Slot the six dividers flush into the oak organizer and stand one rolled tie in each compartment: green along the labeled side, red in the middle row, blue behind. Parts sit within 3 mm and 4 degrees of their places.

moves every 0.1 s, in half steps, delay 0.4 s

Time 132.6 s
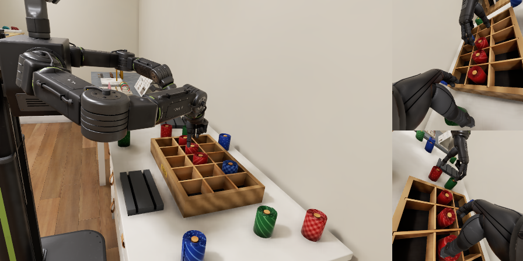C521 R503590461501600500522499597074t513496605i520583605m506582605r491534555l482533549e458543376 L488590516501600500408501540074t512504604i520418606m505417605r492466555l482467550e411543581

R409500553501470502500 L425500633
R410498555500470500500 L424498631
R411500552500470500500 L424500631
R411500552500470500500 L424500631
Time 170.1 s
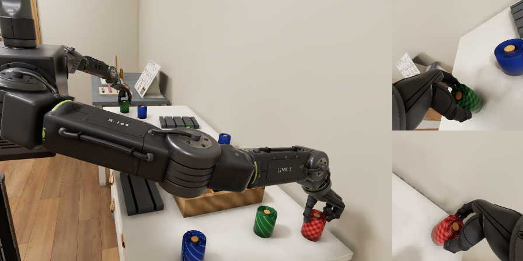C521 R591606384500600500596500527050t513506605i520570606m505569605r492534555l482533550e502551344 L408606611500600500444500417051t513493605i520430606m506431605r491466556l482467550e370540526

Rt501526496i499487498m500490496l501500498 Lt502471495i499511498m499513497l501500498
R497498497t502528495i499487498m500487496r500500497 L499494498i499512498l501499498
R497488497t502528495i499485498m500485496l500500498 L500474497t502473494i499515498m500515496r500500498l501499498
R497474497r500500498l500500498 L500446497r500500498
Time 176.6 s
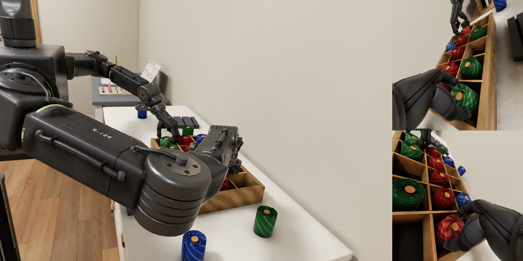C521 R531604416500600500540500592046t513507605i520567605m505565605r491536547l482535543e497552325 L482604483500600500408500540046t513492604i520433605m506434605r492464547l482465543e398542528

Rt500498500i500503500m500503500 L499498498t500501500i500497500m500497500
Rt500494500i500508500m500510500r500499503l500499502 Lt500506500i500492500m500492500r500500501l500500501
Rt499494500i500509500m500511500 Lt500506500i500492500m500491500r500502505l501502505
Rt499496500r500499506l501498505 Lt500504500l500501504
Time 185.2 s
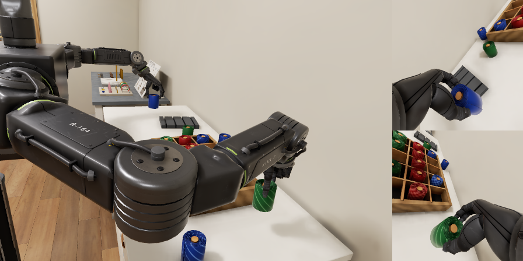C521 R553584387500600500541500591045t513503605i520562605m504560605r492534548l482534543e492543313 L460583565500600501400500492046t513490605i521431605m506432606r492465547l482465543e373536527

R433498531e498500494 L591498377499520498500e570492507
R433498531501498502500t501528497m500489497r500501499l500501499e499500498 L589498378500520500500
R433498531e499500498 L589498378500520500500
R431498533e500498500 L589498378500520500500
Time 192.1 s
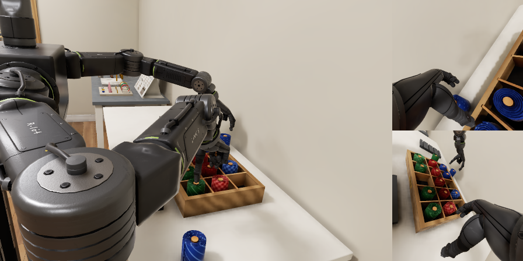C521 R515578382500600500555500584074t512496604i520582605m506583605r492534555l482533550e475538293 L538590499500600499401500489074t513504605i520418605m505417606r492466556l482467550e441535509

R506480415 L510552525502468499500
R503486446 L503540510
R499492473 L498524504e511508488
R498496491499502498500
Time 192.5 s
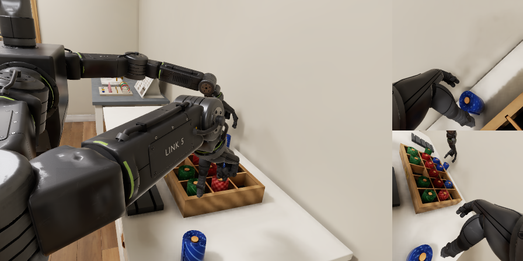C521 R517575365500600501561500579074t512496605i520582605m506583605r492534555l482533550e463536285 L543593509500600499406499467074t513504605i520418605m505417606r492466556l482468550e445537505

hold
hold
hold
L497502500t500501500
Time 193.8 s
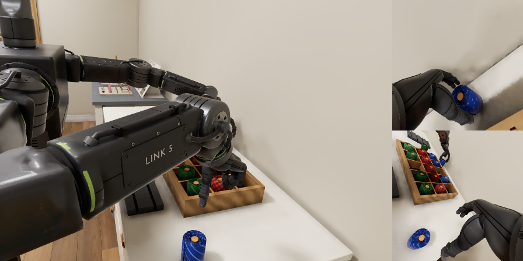C521 R518573356500600500563500578074t512496605i520582605m506583605r492534555l482533550e455534281 L544605511500600500410500457065t513500605i520423606m505422606r492466556l482468550e449543500

Lt500501500i500499500m500500501r500500501
Lt500496500i500504500m500505500r500500501
hold
Lm500505500
Lt500496500i500504500m500505500
Lt500496500i500504500m500505500
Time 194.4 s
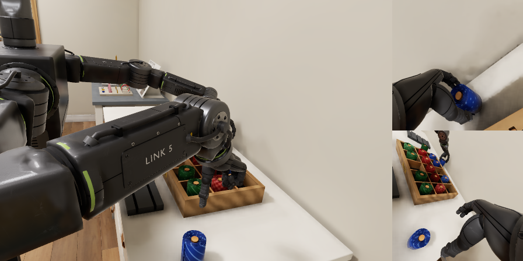C521 R518573356500600500563500578074t512496605i520582605m506583605r492534555l482533550e455534281 L544606511500600500410500457059t513496605i520425606m505425606r492466555l482468550e449544500

Lt500501500i500505500m501500500
Lt500495500i500502500m500502500
Lt501484498i499506499m500507498r500500498l500499499
Lt502473496i499510499m500512497l501500498
Lt502472494i499513498m500513496r500500497
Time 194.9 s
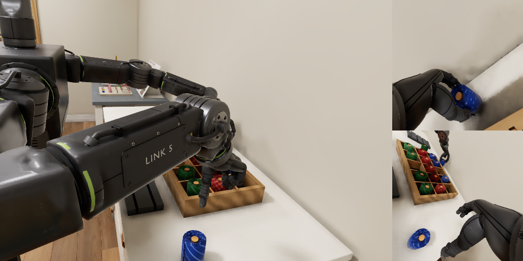C521 R518573356500600500563500578074t512496605i520582605m506583605r492534555l482533550e455534281 L544606511500600500410500457049t513493605i520431606m505431606r492466556l482468550e449544500

L496486501t502471494i499515498m500515496l501500498
L496466501i498515498r500500498l501500498
L497438500500502500500t501472494r500500498
L497412500500508500500r500500498l500500498
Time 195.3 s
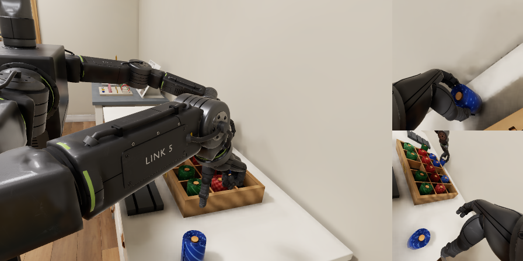C521 R518573356500600500563500578074t512496605i520582605m506583605r492534555l482533550e455534281 L544606511500600500410500457046t513490605i521431605m505432605r492466554l482467548e449544500

Re504502502 L494398489500518500500e490448516
L490396472500530500500r500500498l500500498
L486414447500540500500
L481440423500546500500r500500498l500499499
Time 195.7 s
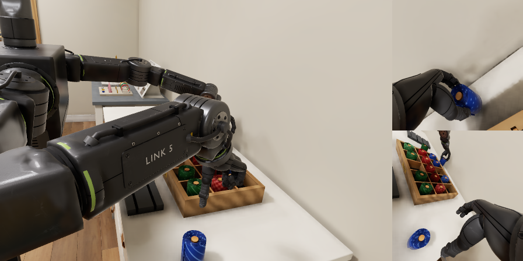C521 R518573356500600500563500578074t512496605i520582605m506583605r492534555l482533550e455534281 L544599511500600500409500458046t513490605i520432605m505432605r492467551l483467546e448540502

R497500500 L477466405500548500500
L475484394498548501500
L473494391498546501500
L473498388498548501500t503472494r500499499l500499499e502500499
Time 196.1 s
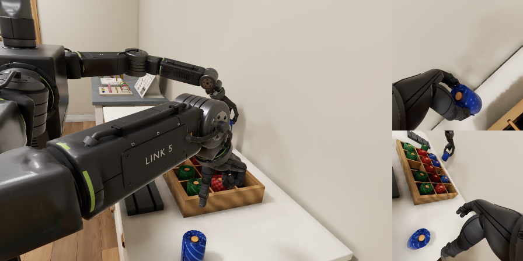C521 R518573356500600500563500578074t512496605i520582605m506583605r492534555l482533550e455534281 L542585504500600500403500475046t512490605i520432605m505432605r492467549l482467544e445533505

L473500388498548501500e503496495
L473500388497548500500
L474504389497546500500
L474510392499546498500r499499499
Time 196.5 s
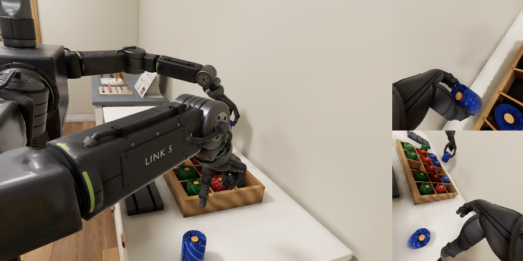C521 R518573356500600500563500578074t512496605i520582605m506583605r492534555l482533550e455534281 L539583489500600501400500498046t512490605i520432605m505432605r492467549l482466544e443532507

L478522410500540500500
L484536439500530500500
L489536468498518501500
L494526487
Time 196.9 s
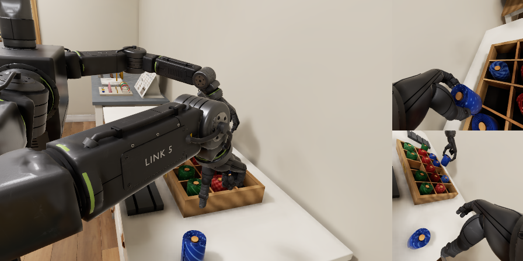C521 R518573356500600500563500578074t512496605i520582605m506583605r492534555l482533550e455534281 L536583471500600500403500524046t513491605i520432605m505432605r492466548l482465543e444532506

hold
hold
hold
hold
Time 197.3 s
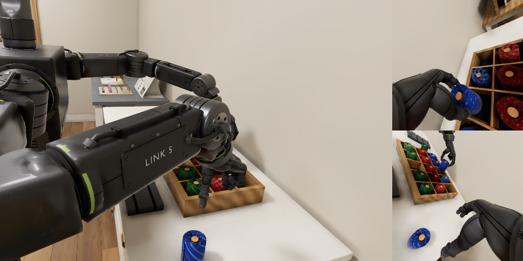C521 R518573356500600500563500578074t512496605i520582605m506583605r492534555l482533550e455534281 L534589461500600500408500539046t513491605i520432605m505432605r491465547l482465543e446536504

L498518501
L500538500
L498554501
L498558501e508526491
L497554500
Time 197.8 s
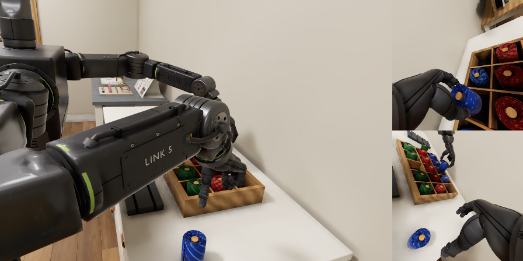C521 R518573356500600500563500578074t512496605i520582605m506583605r492534555l482533550e455534281 L534589461500600500408500540046t513491605i520432605m505432605r491465547l482465543e446537504

L497546500
L496534501
L497522503
L497512503
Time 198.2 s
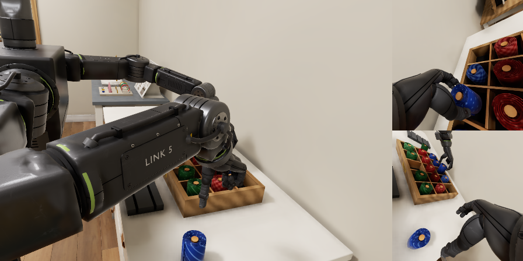C521 R518573356500600500563500578074t512496605i520582605m506583605r492534555l482533550e455535281 L534598461499600500408500540046t513491605i520432605m505432605r491465547l482465543e447541503

hold
hold
L497500500
hold
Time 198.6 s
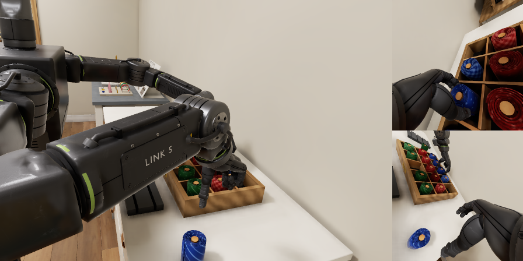C521 R518573356500600500563500578074t512496605i520582605m506583605r492534555l482533550e455535281 L534603461500600500408500540046t513491605i520432605m505432605r491465547l482465543e447543502

Lt501472494m500514497r500499500
hold
Lt501478496i499511499m500511498
Lt501493500i500504500m500504500
L496498501t501501500i500499500m500499500r500501500
Lt501501500i500499500
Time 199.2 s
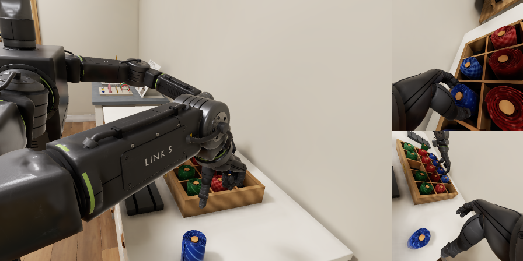C521 R518573356500600500563500578074t512496605i520582605m506583605r492534555l482533550e455535281 L534604461500600500408500540046t513490605i520432605m505432605r491465547l482465543e447543502

Lt501501500i500498500m500498500
L498498501t500502500i500498500m500498500
Lt500506500i500494500m500495500r500500501l500500501
Lt500508500i499491500m500491500l501502502
Lt500506500i499494500m500493500r500501505l500501504
Lr500501504l500501503
L498496501t500502500i500498500m500494500
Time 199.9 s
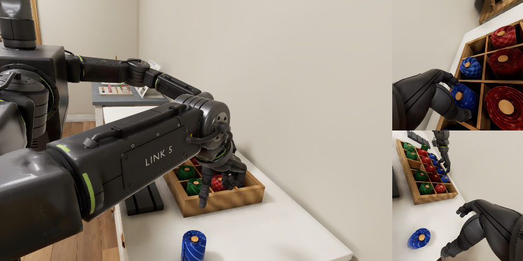C521 R518573356500600500563500578074t512496605i520582605m506583605r492534555l482533550e455535281 L534604461500600500408500540051t513493605i521429606m505429606r491465547l482465543e447543502

R494508502500490500500 L498478501t500504500i500496500m500491500r500500502l500500501
R490518503500480500500 L495454504t500503500i500496500m500490500l500500501
R485528504500472500500 L488430523r500500502
R483532504500468500500 L474420547m500500499r500500502l501500501
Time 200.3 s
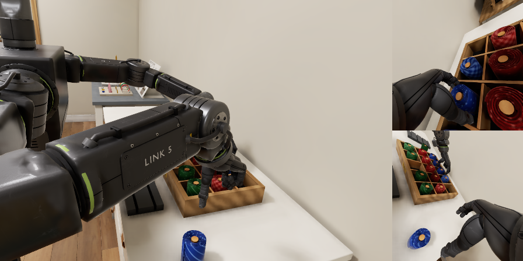C521 R518573356500600500563500578074t512496605i520582605m506583605r492534555l482533550e455535281 L534604461500600500408500540065t513501605i520422606m505424605r492466552l482467547e447543502

R481532502500468500500 L459436580m500503500l501500501e449468552
R483532504500468500500 L448460607l501500501e433480560
R483534504500466500500 L440482623r500500501l500500501
R485534504500466500500 L437494629500502500500l500500501
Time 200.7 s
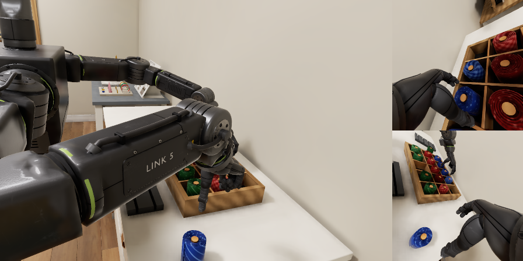C521 R517576356500600500555500584074t512496605i520582605m506583605r492534555l482533550e455535281 L534597462500600500408500540075t513504605i520417606m505414605r492466554l481467548e445539505

R484534503500466500500 L437500631l500500501
R486534501500466500500 L437500631
R486534501500466500500 L437498631e426504539
R487536503500466500500 L435500630
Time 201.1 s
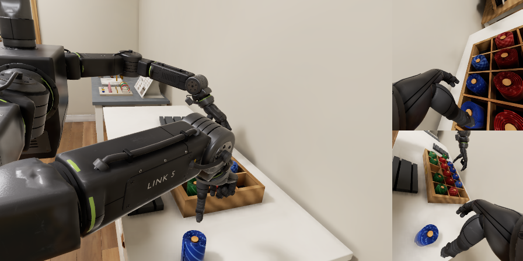C521 R515581356500600500541500591074t512496605i520582605m506583605r492534555l482533550e455535281 L527590476500600500408500540074t513504605i520417606m505417605r492466555l482467549e437537513

R488536502500468500500 L437498631
R490536503500468500500 L437500629
R493536501500468500500 L442512622
R494536502500466500500 L446528611
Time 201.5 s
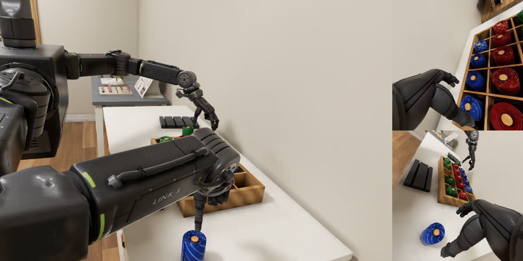C521 R512588357500600500520500598074t512496605i520582605m506583605r492534555l482533550e457536282 L516590500501600500409500541074t513504605i520417606m505417605r492466556l482467550e420538522

R496538501500472500500 L461546578
R497536500500480500500 L475556546e493518501
R499526498500488500500 L490546519
hold
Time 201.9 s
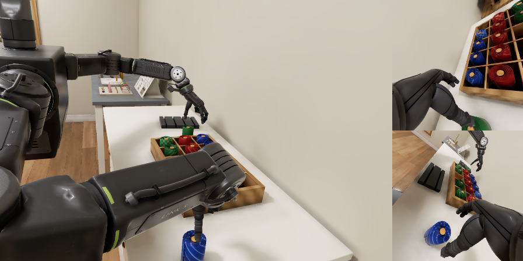C521 R511593357500600500504500600074t512496605i520582605m506583605r492534555l482533550e460537283 L507590518501600500409501541074t513504605i520417606m505417605r492466556l482467550e413540525

L497510500
hold
R497500500
hold
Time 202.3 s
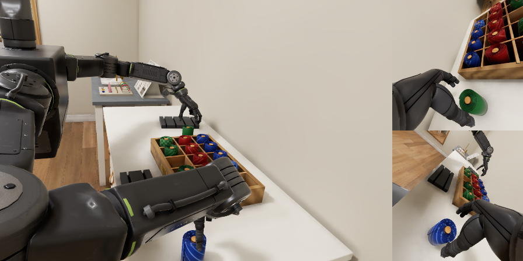C521 R511599357499600500490500600074t512496605i520582605m506583605r492534555l482533550e463539285 L503599528500600500409500541074t513504605i520417606m505417605r492466556l482467550e410543525

R497508500t500505500i500494500m500495500 L497508500t500496500i500504500m500505500
R497528500 L497526500
R497540500i500495500m500495500 L497540500t500496500i500504500
R497538500t500499500i500499500m500499500 L499538498t500496500i500503500m500503500
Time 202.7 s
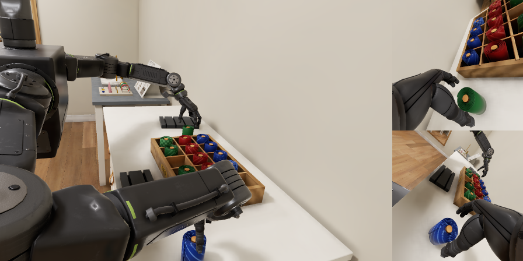C521 R511599357500600500490500599074t512496605i520582605m506583605r492534555l482533550e463539285 L502600528500600500409500540074t513504605i520417606m505417605r492466556l482467550e410543525

R498526501t500507500i500496500m500496500l500500499 L499526498t500495500i500501500m500503500
Rt500501500i500499500m500498500l500499500 Lt499500500m500501500
Rt500505500i500497500m500497500l500499500 Lt500496500i500501500m500502500
Rt500499500i500501500m500501500 Lt500486500i500507500m500508499r500500498l500500499
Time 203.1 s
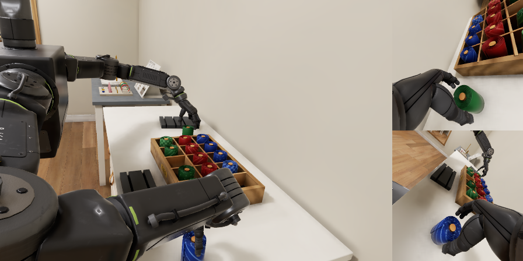C521 R511604357499600500490500599064t513501605i520577605m505578605r492534555l482533550e464540286 L502605528500600500409500540064t513499605i520422606m505422605r492466556l482467550e411545525

Rm500501500 Lt500501500i500499500m500501500r500499500l500500501
Rm500501500l500501500 Lt500504500i500499500m500498500r500500501
Rt500501500i500497500m500498500 Lt500504499i500501499m501500500r500500501
Rt500503500i500495500m500495500 Lt500503500i500503500m500501500
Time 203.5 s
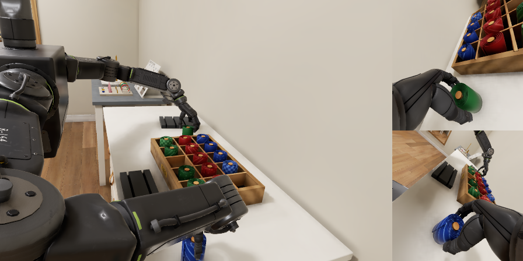C521 R511606357500600500490500599058t513504605i520574605m505575605r492534555l482532550e464541286 L502606528500600500409500540055t513493605i520425606m505426605r492466555l482467550e411546525

Ri500495500m500495500 Lt500502500i500504500m500501500
Rt500503500i500495500m500495500 Lt500503500i500505500m500499500
Rt500503500i500495500m500495500 Li500504500
Rt500503500i500495500m500495500 Lt500502500i500504500m500499500
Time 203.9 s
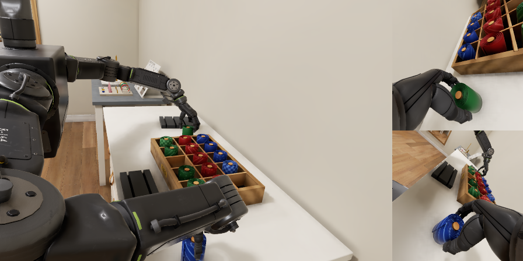C521 R511606357500600500490500599056t513504605i520573605m505574605r492534555l482533550e464541286 L502606528500600500409500540056t513495605i520427605m506427605r492466556l482467551e411546525

Rt500498500i500501500m500495500 Li500505500
Rt500502500i500499500m500499500
Rt501514499i499494500m500495499r500500499l500500499 Lt500501500i500505500
Rt502525497i499488499m500491498r500500497l500500498 Lt500501500i500505500
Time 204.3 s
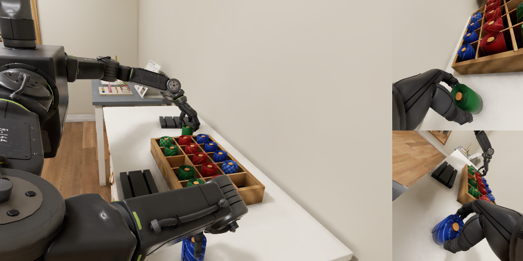C521 R511606357500600500490500599050t513507605i520569605m505569605r492534555l482533550e464541286 L502606528500600500409500540057t513498605i520430605m506426605r492466556l482467551e411546525

Rt502528495i499486498m500488497l501500498 Lt500501500i500505500
Rl501500498 Lt500501500i500506500
Rt502528494i499484497m499486496r500500498l501501498 Lt500496501i500502500m500503500l500500499
Rr500500498l500500498 Lt501484500i499506498m500508499r500500498l500500498
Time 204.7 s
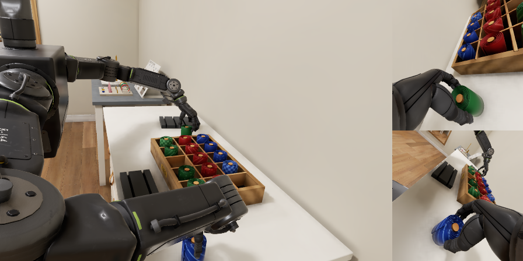C521 R511606357500600500490500599047t513507605i520568605m505567605r492534555l482533549e464541286 L502606528500600500409500540056t512500605i520435605m505426605r492466556l482467551e411546525

Rr500500498l500500498 Lt502473499i499510497m500512498l501500498
Lt502472498i499513497m500511498r500500497l501500498
R499496498r500500498l500500498 L499496498t502475497i498519495m500509498l501500498
R499478498 L499476498t502475497i498521495r500500498
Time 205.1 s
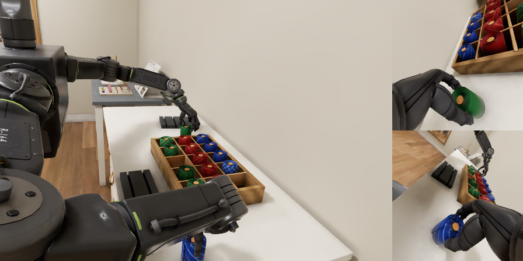C521 R511606357500600500490500599046t513509605i520567605m505567605r492534552l483534547e464541286 L502606528500600500409500540055t512501605i520439606m505427605r492466556l482467550e411546525

R499452498 L499448498r500500498l500500498
R498420501499504498500r499501499l500501499 L497414497t503475497r500500498
R501396504499508498500 L497388490
R513392526500514500500 L493388462t505474497r500500498l500499498e488456507
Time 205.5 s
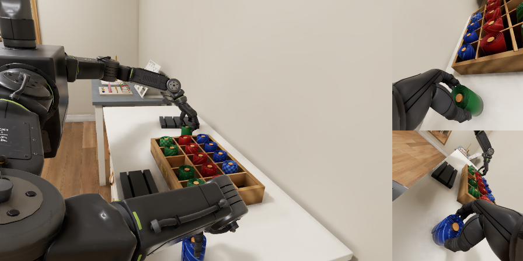C521 R511606357499600500490500599046t513508605i520567605m505566605r492534549l482533545e464541286 L502606528500600500409500540046t512495605i521436605m506435604r492466553l482467547e411546525

R529400554500518500500 L491402425e485456507
R547430583501522502500r500501499l500501499e568502540 L490436392e487466506
R559460604500524500500e587508556 L489466370m499506499r500499498l500499498e493480503
R565484615500524500500e596508571 L488488358e502486499
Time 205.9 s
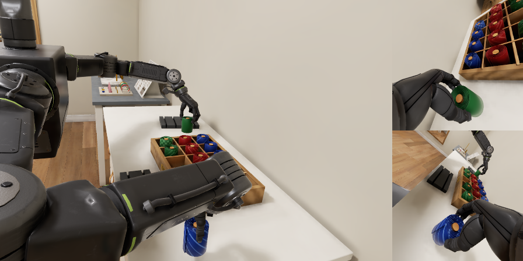C521 R512591358500600500493500600046t513508605i520567605m505566605r491535548l482534544e462538285 L502591526500600500409500540046t511495605i521438605m506436604r492466550l482467545e409541526

R567494621502524499500e597508581 L485496352e512490498
R567496623502524499500 L484498351e523490494
R567498623500524497500 L484498351r500499499e532492492
R568498622500524497500 L486498349e544490487
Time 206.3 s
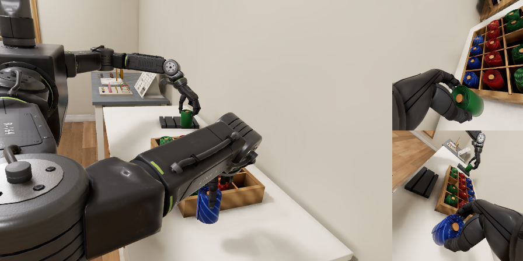C521 R519583371499600500504500600046t513508605i520567605m505566605r491535547l482535543e470538290 L501583510500600501408500540046t512496605i521438605m505436604r492466548l482465543e407536527

R568500622500524497500 L485498352
R568500622500526497500 L484498351
R567500623500526497500 L485500352
R565506618500524497500 L486504356
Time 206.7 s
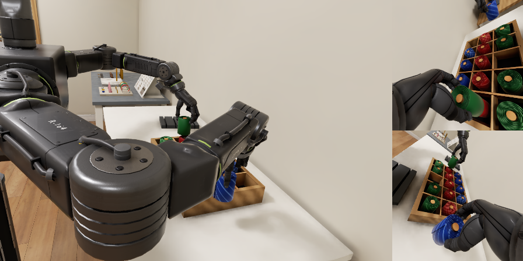C521 R531583392499600499519501598046t513508605i520567605m505566605r491535547l482535543e489540307 L499583484500600501408500540046t513496605i521438605m505437604r492465547l482465543e411534526

R558512610502522496500e541502617 L487512366
R543528581502518496500e526508589 L489526398
R526540551e514514558 L490538434
R510538522e507518531 L493534467
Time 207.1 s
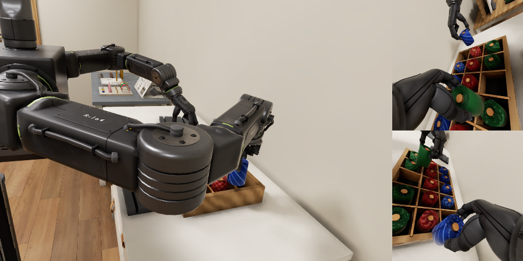C521 R541583410499600499531501595046t513508605i520567605m505566605r491535547l482535543e497540321 L498583463500600501408500540046t513496605i521438605m505437604r492465547l482465543e419533523

R502524509502504499500e502512512 L494522487
R498510501502502499500 L496508495
hold
hold
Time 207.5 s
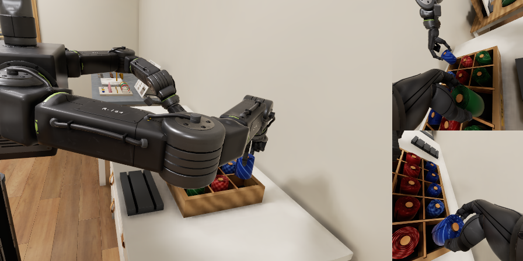C521 R549588423499600500539500592046t513508605i520567605m505566605r491535547l482535543e502541337 L497588447500600500409500540046t513496605i521438606m505437604r492465547l482465543e431535517

hold
R500518503 L505518496500498500500
R501538504 L511538494
R499554506 L509554492
R500560503 L506560495
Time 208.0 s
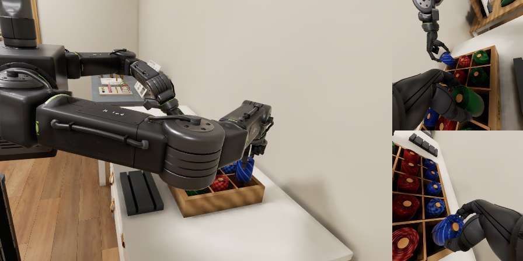C521 R549589423500600500540500592046t513508605i520567605m505566605r491535547l482535543e502542337 L496589446500600500409500540046t513496605i521438606m505437604r492465547l482465543e431536517

R497556500 L500556497
R496546498t501528494i498484497r500501500 L497546500
R496532498 L497534500
R497522500 L497522500
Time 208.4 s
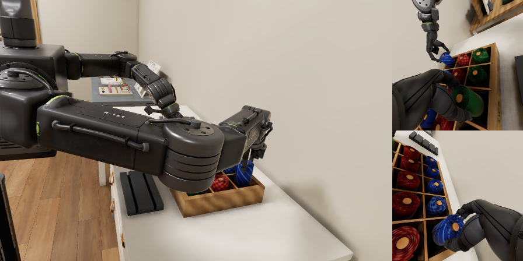C521 R549595424500600500540500592046t513508605i520567605m505566605r491535547l482535543e502546339 L498595446500600500408500540046t513496605i521438606m505437604r492465547l482465543e433541515

R497512500 L497512500
hold
hold
R497500500
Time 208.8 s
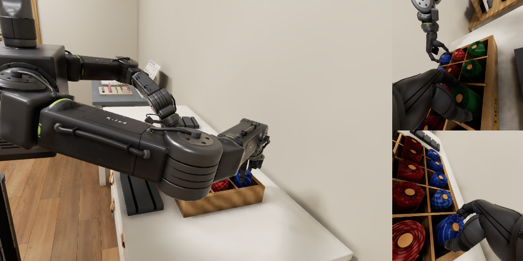C521 R549603424500600500540500592046t512508604i520567605m505566605r492536547l482535543e502549339 L498603446500600500408500540046t513496605i521438606m505437604r492465547l482465543e433545515

Lt504473497i496520495m501505499r499499500
hold
Rt501515499i499492499m501493499 Lt502486499i498510498m500503499
R497498500t501500500i500500501m500499500 Lt499500500i501500500m499500500r501501500
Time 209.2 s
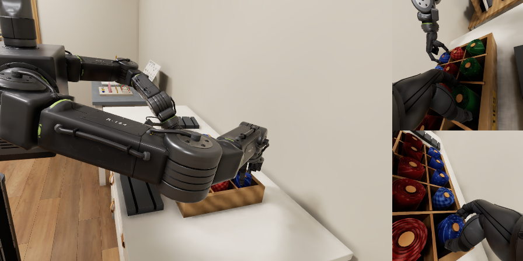C521 R549604424500600500540500592046t512508604i520567605m505566605r492536547l482535543e502549339 L498604446500600500408500540046t513496605i521438605m505437604r492465547l482465543e433545515

Rt500499500i500501500m500501500 Lt499501500i502499500m499499500
Rt500499500i500502500m499502500 Lt499501500i501499500m500498500
Rt500499500i500502500m500502500 Lt500501500i501498500m500498500
Rt500498500i500503500m500503500 Lt500502500i500498500m500497500
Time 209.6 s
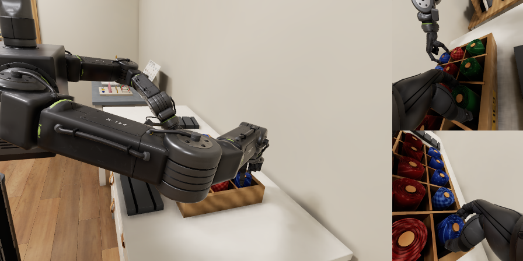C521 R549604424500600500540500592046t511508605i519567605m505566605r492536547l482535543e502549339 L498604446500600500408500540047t513496605i520437606m505436604r491464547l482465543e433545515

Rt501494500i500508500m500508500r500498502l500499503 Lt500508500i500489500m500488501r500501501l500501503
Rt501494500i500508500m500509500r500499503 Lt500507500i499486500m500488501r499501505
Rr500498506l501498505 Lt500503499i499489499r499500504l500502505
Rt501500500i500501500m501504500l500500503 L500498500i499491499m500491500r500500503
